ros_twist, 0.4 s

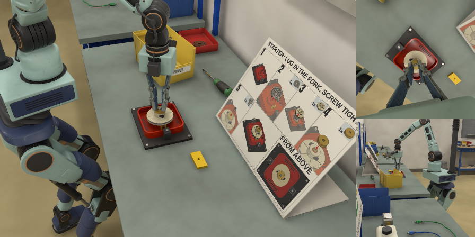R 277 -340 85, 0 0 -100, 70 -71 0, 17. Base. Camera -156 -1090 729, 43 65 -63, 83 -55 0

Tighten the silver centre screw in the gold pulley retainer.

twist: {linear: {x: -0.001, y: -0.001, z: 0.000}, angular: {x: 0.00, y: 0.00, z: 2.14}}
gripper: {position: 0.017}
cmd_vel: {linear: {x: 0.000, y: 0.000}, angular: {z: 0.000}}
